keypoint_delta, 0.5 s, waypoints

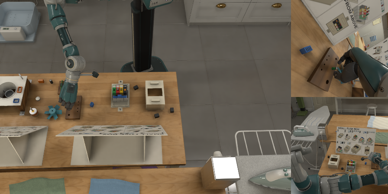R -353 1128 587, -38 92 -8, 6 -7 -100, 14, tips 15 27 124, 16 68 125, 6 44 74, -10 40 66, -21 39 59. Base. Camera 1172, 2 87 49, 100 -2 0

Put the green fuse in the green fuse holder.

R500505500500500490499501511t500508500i500492500m500500500r500500500l500500500 B500500500
